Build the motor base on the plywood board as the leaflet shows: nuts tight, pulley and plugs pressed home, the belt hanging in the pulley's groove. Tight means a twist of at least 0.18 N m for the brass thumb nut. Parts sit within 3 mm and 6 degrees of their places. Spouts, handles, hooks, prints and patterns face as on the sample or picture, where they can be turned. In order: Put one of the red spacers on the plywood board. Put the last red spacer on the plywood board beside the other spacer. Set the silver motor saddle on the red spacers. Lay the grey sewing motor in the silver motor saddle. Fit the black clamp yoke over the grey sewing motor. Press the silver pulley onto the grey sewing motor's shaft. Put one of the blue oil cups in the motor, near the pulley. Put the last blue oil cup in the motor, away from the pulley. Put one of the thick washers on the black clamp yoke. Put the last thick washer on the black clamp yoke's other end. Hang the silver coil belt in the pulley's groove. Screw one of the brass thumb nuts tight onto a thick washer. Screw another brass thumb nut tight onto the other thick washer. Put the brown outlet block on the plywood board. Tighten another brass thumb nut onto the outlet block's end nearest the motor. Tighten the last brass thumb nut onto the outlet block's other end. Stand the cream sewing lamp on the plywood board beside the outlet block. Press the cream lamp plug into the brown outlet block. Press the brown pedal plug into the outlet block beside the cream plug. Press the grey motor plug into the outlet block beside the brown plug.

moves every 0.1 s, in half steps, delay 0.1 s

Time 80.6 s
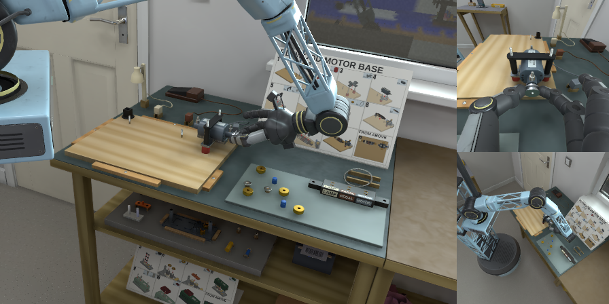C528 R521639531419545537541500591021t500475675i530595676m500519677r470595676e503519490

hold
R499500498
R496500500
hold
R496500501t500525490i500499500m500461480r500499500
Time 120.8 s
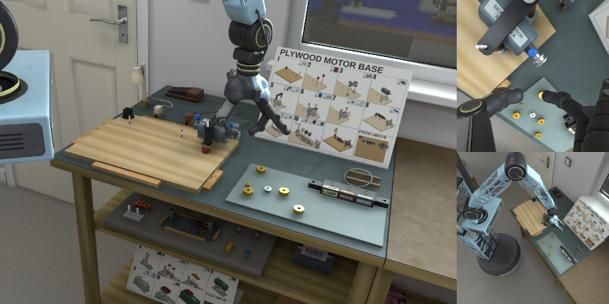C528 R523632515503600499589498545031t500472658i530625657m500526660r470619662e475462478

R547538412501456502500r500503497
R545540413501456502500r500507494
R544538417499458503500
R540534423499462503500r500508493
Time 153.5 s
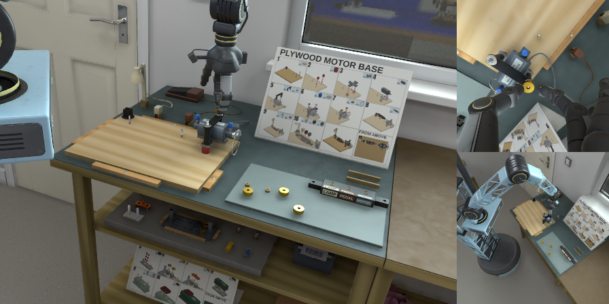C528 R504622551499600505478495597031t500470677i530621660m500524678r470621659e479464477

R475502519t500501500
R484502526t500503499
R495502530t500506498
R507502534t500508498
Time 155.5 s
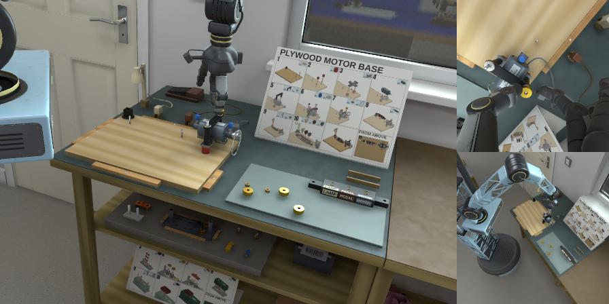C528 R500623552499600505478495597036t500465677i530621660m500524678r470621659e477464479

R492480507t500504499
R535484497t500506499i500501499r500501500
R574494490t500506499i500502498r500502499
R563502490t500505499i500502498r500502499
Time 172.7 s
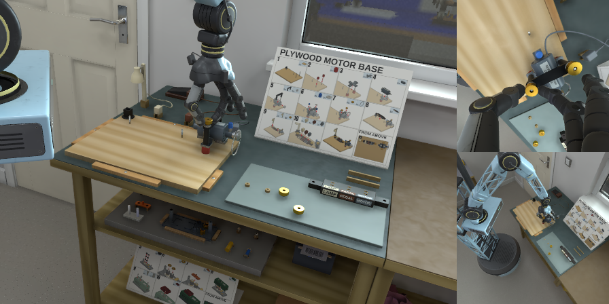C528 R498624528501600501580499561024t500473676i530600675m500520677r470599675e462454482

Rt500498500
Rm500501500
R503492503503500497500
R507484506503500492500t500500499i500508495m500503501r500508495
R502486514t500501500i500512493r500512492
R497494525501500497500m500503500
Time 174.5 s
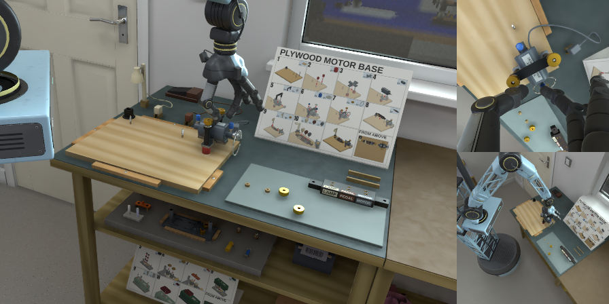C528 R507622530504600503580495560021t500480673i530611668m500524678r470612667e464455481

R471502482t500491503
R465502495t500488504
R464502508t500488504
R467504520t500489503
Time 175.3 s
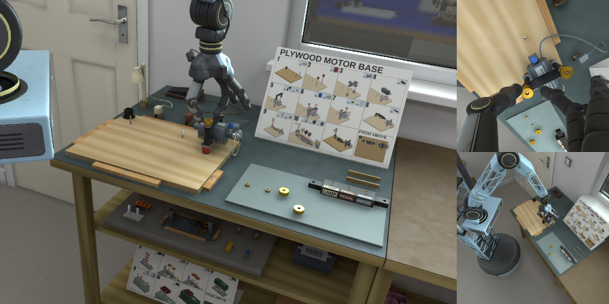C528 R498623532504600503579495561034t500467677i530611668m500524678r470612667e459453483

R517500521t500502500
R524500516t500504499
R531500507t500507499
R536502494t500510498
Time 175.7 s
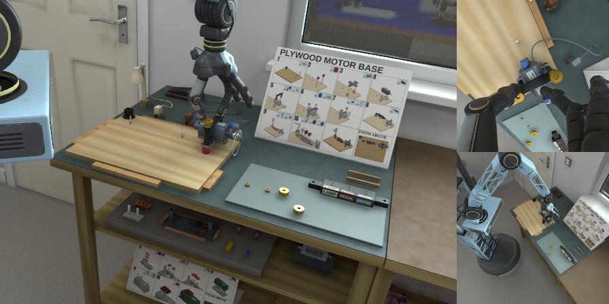C528 R501622536504600503580495560038t500463677i530611668m500524678r470612667e460455485

R534502478t500510498
R531502464t500508498
R526502453t500504499
R506500461
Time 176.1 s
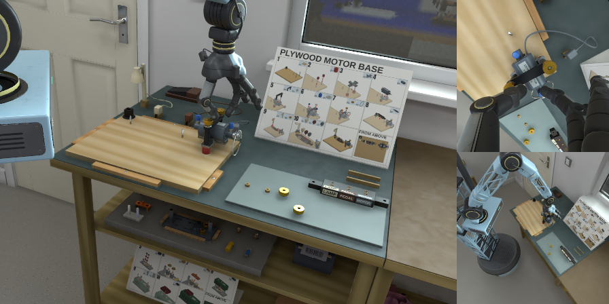C528 R507623533504600503580495559024t500477674i530611668m500524678r470612667e463456483

R487502473t500497501
R478502477t500495501
R471502482t500492502
R464502495t500489503
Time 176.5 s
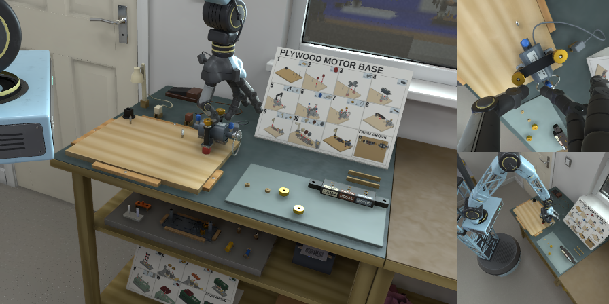C528 R505623527504600503580495560021t500480673i530611668m500524678r470612667e463454480

R464502508t500489503
R467504520t500489503
R478504526
R489504526t500494502
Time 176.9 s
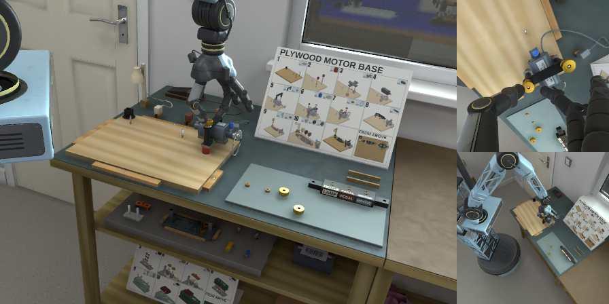C528 R499622529504600503579495561030t500471675i530611668m500524678r470612667e460453481

R498502527
R503498525t500500501
R502488521t500502500e501498497
R502478510t500503500
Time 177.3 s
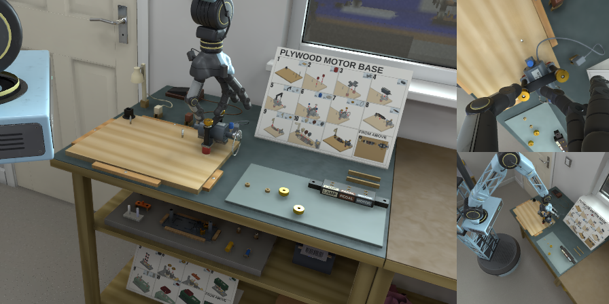C528 R498623534504600503579495561035t500466677i530611668m500524678r470612667e458454485

R514482466t500505499i500504496r500504497
R523494428t500505499i500508493r500508494
R519502441i500510492r500510493
Ri500509493r500508494
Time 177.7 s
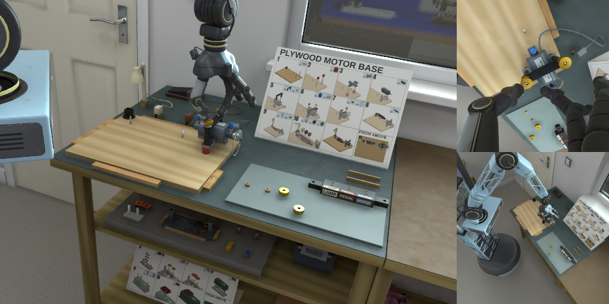C528 R501620526504600503579495561030t500471676i530616663m500524678r470617663e460451479

Ri500506495r500505496
R500500500r500502498
R501502497m500501501r500501499
R502510506i500501499r500501499
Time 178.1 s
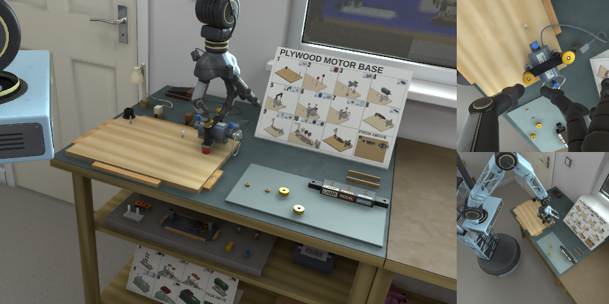C528 R502620525504600503579495561029t500472676i530624658m500524678r470623659e461451477

R502518514r500503497
R492514516
R479506517
R478504526
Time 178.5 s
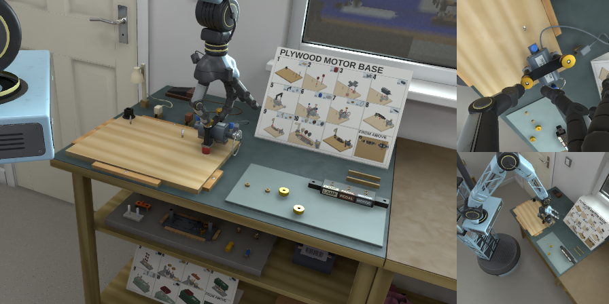C528 R501622527504600503579495561030t500472676i530624657m500525678r470622659e462453480

R485504532t500501500r500504496
R497502529
R502502527t500502500
R503492525t500503500
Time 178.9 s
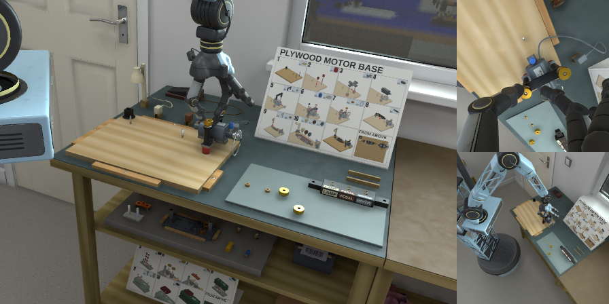C528 R498622532504600503579495561031t500471676i530624657m500525678r470622659e459454483

R504482511
R514482466
R523496428t500500499
R520512449t500499500
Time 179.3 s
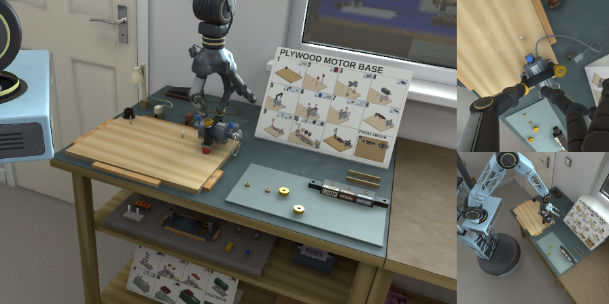C528 R500620530504600503579495561028t500474676i530624657m500525678r470622659e459452482

R507520491
R490516517
R478506520
R478504526
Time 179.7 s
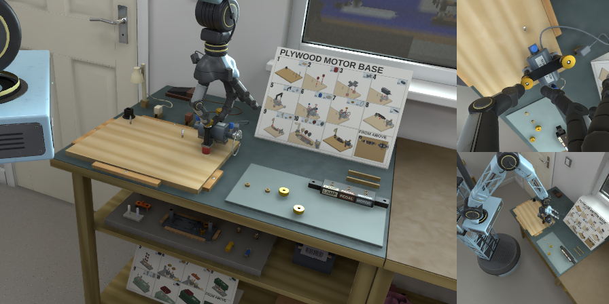C528 R501622527504600503579495561030t500472676i530624657m500525678r470622659e462453480

R484504530
R497504531t500501500
R503502529t500502500
R503492525
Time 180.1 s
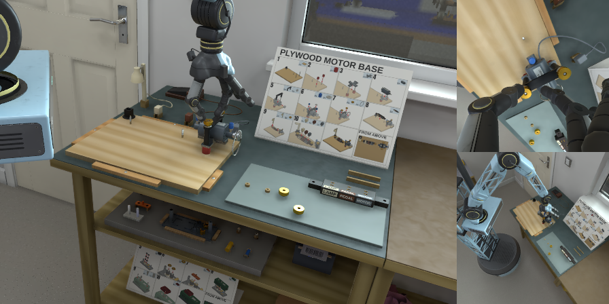C528 R498622533504600503579495561031t500471676i530624657m500525678r470622659e459454483

R503482512
R513484467
R523496428
R521512446
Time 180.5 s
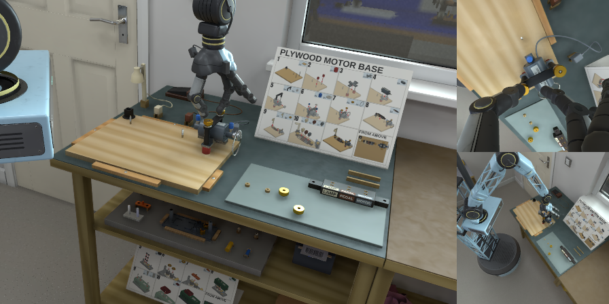C528 R500620530504600503579495561029t500473676i530624657m500525678r470622659e459452482

R509520490
R500516511
hold
Rt500499500
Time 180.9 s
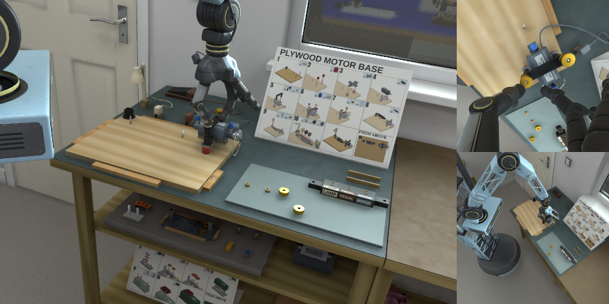C528 R502622526504600503579495561029t500473676i530624657m500525678r470622659e462453480

hold
R498502505
R489502509t500501500
R477504518
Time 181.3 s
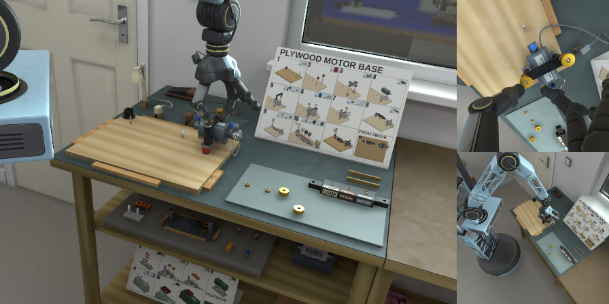C528 R502623527504600503579495561030t500472676i530624657m500525678r470622659e462453480

R476502527
R485502532
R497504529
R503502529t500502500
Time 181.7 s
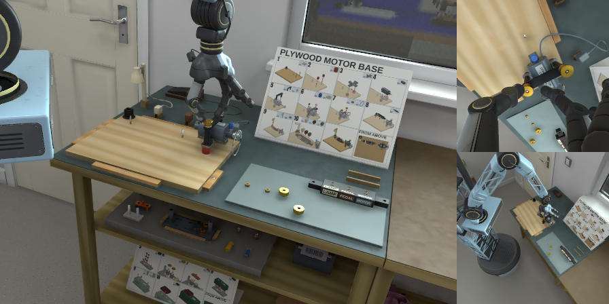C528 R498622531504600503579495561031t500471676i530624657m500525678r470622659e459453482

R502492527
R504482516t500504500
R513484469
R523496428t500501500
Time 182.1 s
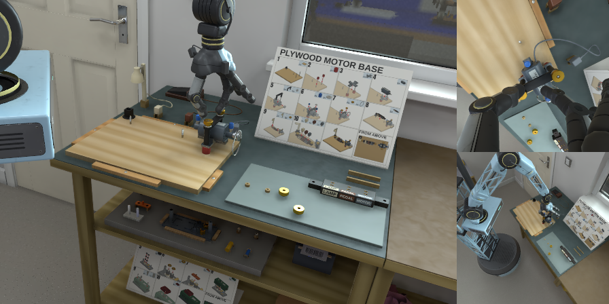C528 R499620534504600503579495561029t500473676i530624657m500525678r470622659e458454484

R520512447
R507520491t500499500
R488516518
R478506520
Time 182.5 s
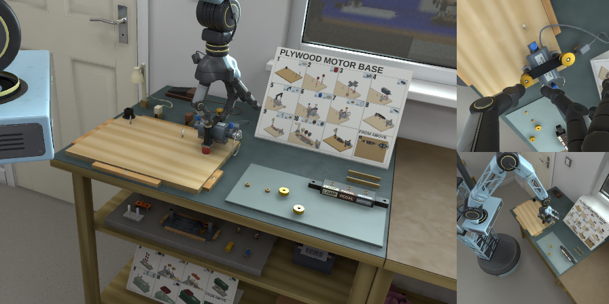C528 R502623526504600503579495561029t500473676i530624657m500525678r470622659e462453479

R476504527
R483504533
R493504535
R499504535
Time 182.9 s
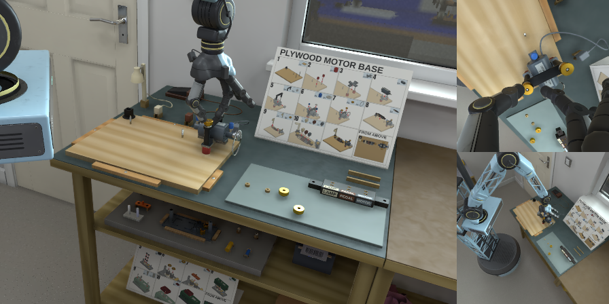C528 R499622530504600502579495561031t500471676i530624657m500525678r470622659e460453482

R500494528
R500484515t500504499
R495488478
R491504445t500501500
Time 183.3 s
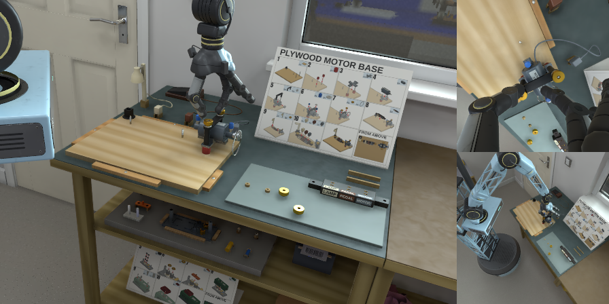C528 R498620535504600503579495561030t500472676i530624657m500525678r470622659e458454484

R495518455
R500520483
R500520500
R501518502
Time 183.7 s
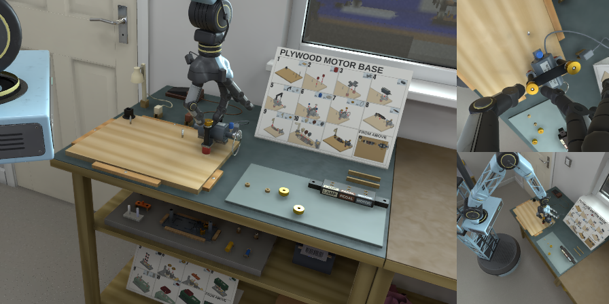C528 R497624527504600503579495561029t500473676i530624657m500525678r470622659e459453481

R500512500
hold
hold
Rt500502500m500497500r500503498
Rt500506500m500494500
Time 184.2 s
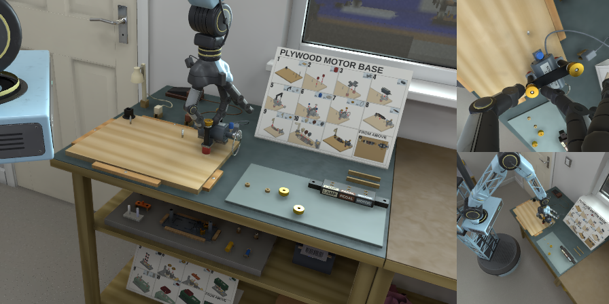C528 R497626527504600503579495561029t500473676i530624657m500525678r470622659e461454483

hold
Rt500501500m500494500
Rt500502499m500498499
Rt500513495i500497503m500482493r500497503
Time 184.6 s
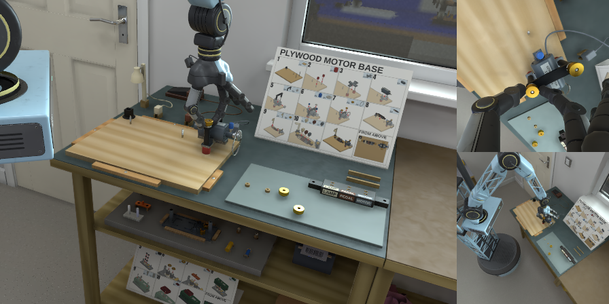C528 R497626527504600503579495561023t500475677i530624657m500521679r470624657e460454483

Rt500524490i500494505m500467484r500493506
Rt500531485i500493506m500457475r500493506
R500498500500506500500i500492506r500492506
R500498500500530500500t500530486i500492506r500492506
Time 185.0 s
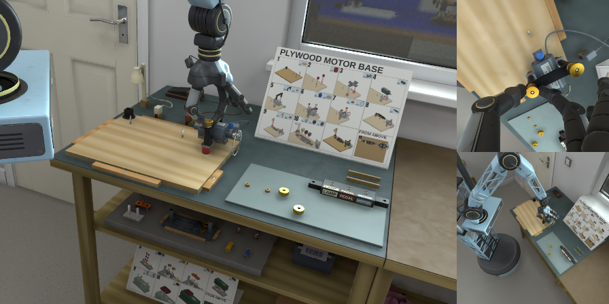C528 R497626527504600503580495560018t500477675i530619662m500519678r470618662e461454483

R502498499500556500500i500492506r500492506
R502498499500568500500i500492505r500492505
R502498499500566500500i500492505r500492505
R500498500500542500500i500492505r500492505
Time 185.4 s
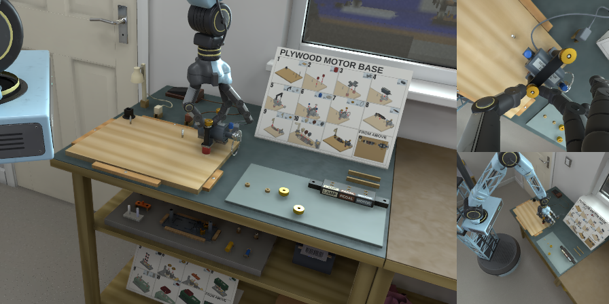C528 R497626527505600501597495525018t500477675i530608669m500519678r470608670e456455487

Ri500492505r500492505
Ri500492504r500494503
hold
R502498499500504500500
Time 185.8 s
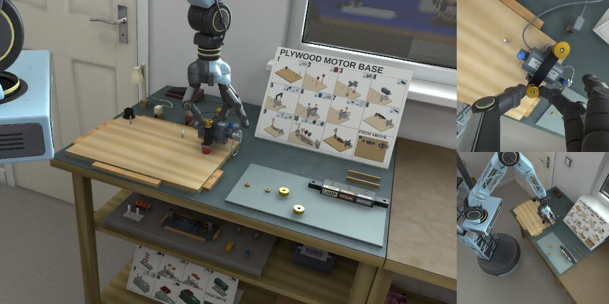C528 R497626527505600501599495513018t500477675i530599675m500519678r470599675e454455490

R502498499500516500500i500497501r500497501
R502498499500526500500
R502498499500522500500r500497501
hold
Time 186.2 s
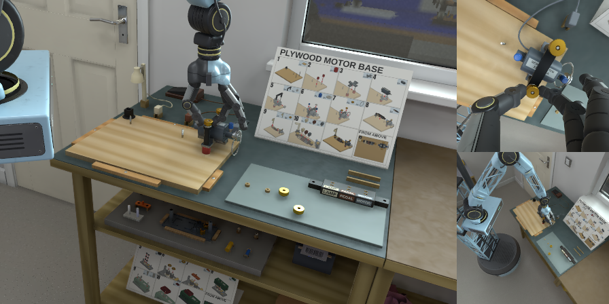C528 R497626527505600500600495502019t500477675i530595676m500519678r470596676e452455491

hold
R501498497500516500500
R501498497500528500500
R499498498500522500500
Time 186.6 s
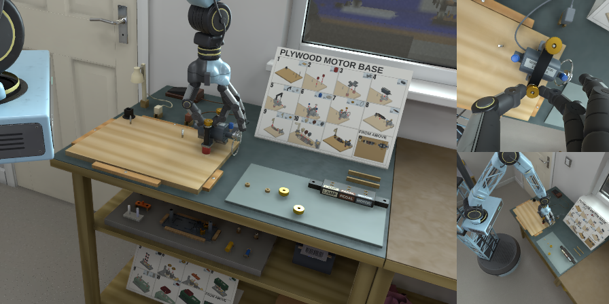C528 R498626527505600499599495491019t500477675i530595676m500519678r470595676e451455492

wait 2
Rt500523490m500466483
Rt500508498m500488496
Rt500499500m500500501
Rm500500499
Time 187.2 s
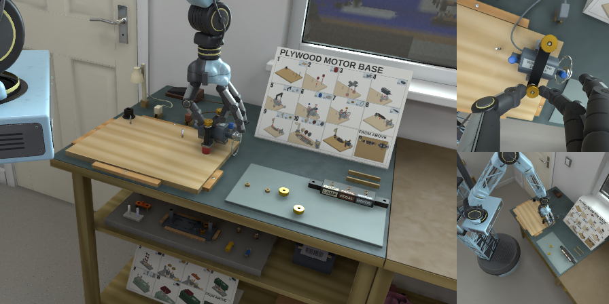C528 R498626527505600499599495488020t500477676i530595676m500520678r470595676e450455493

R500498500500502500500t500500499m500500499
Rt500500499m500500499
R500500500t500498500m500502500
Rt500497500m500503500
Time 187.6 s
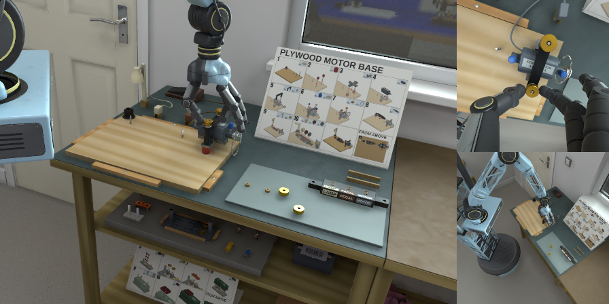C528 R498626527505600499599495487025t500474676i530595676m500522678r470595676e450455493

Rt500497500
Rt500498500i500505497m500502500r500505497
Rt500500499i500517491m500502500r500516491
Rt500501500i500520488r500517491
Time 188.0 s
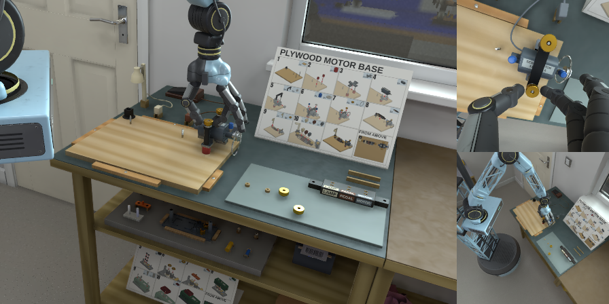C528 R498626527505600499599495487030t500471676i530598674m500525678r470597675e450455493

Ri500516490r500520487
Ri500512491r500515489
Ri500509494r500511492
R500496500t500498500i500507495m500502500r500506495
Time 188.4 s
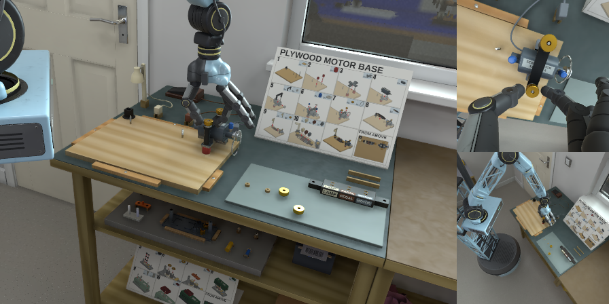C528 R498626527505600499599495487030t500472676i530618662m500526678r470620661e450455493

R500478500t500494500i500504497m500505500
R506462498500498500500t500491500i500502498m500508500
R529460486500488500500t500489500m500510500
R559472474498478501500t500489500m500510500
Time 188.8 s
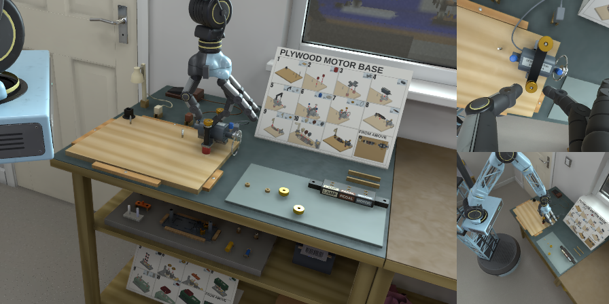C528 R498620527505600499599495488042t500466676i530624658m500532678r470624657e448453490

R583494464499468503500i500503497
R594512460499464503500t500496500
R597522457501462502500
R597524457500462500500
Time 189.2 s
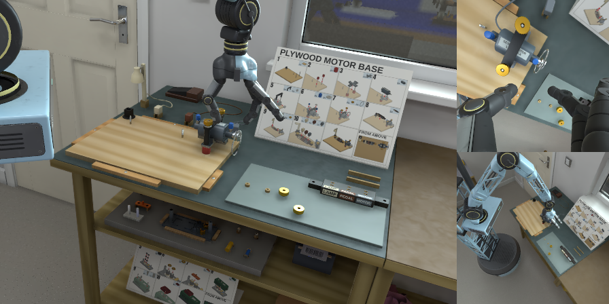C528 R519621518504600500599496516059t500458676i530622659m500540678r470624657e464455480

R597522457500462500500
R596522459498462501500
R598522458498462501500
R598522458500460500500
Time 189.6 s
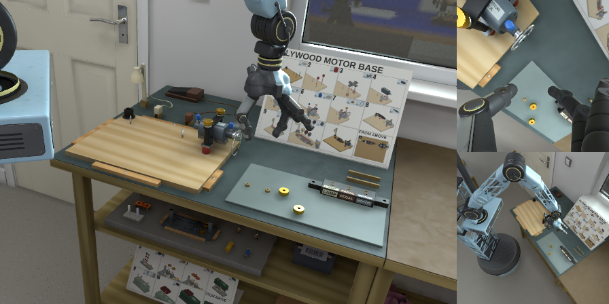C528 R540626509503600500590498544059t500458676i530622659m500540678r470624657e481463472

R597522457500462500500
R595524457501462502500
R596524459501462502500
R597522457500462500500
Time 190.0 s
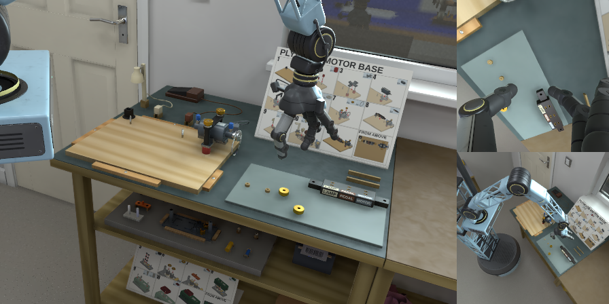C528 R558630501501600500575499566059t500458676i530622659m500540678r470624657e492470463

R595522457500462500500
R594522460500462500500
R592522461500464500500
R586520463500466500500
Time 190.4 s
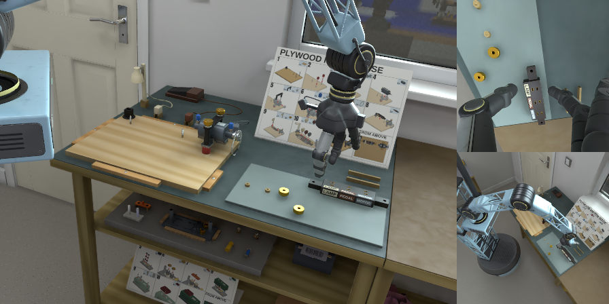C528 R578635492500600500553500585059t500458676i530622659m500540678r470624657e505483453

R568516470499472498500
R546510479499482498500
R522504491499492498500
hold
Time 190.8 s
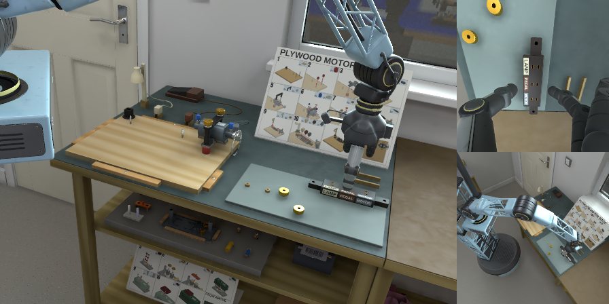C528 R591638486500600500537500593059t500458676i530622659m500540678r470624657e513493446

hold
hold
R498514501500498500500
R498530501
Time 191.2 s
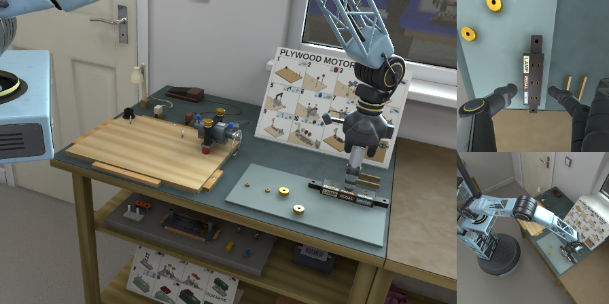C528 R592638486500600500537500593059t500458676i530622659m500540678r470624657e513494446

R500540500
R500536500
R498530501
R500520500
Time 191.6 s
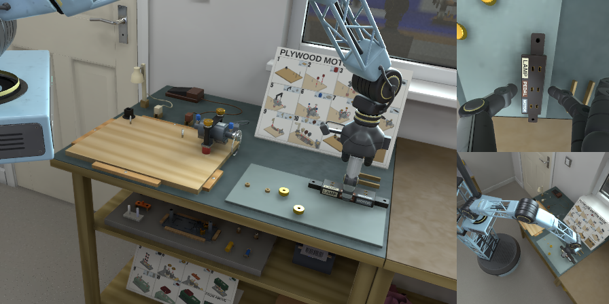C528 R591646486500600500536500593059t500458676i530622659m500540678r470624657e515499447

R500510500
hold
hold
hold
Rt500503500i500502498m500496500
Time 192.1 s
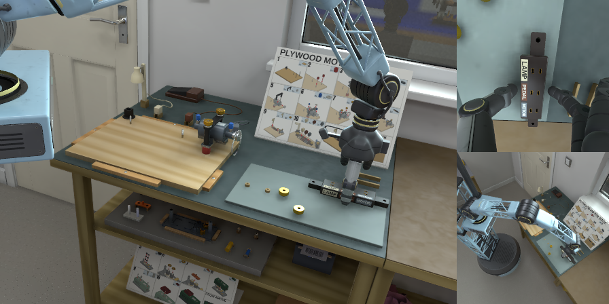C528 R591648487500600500536500593059t500458676i530622659m500540678r470624657e516500447

Rt500505500m500495500
Rm500495500
Rt500505500i500503497m500494500
Rt500505500m500494500
Rt500505500m500494500
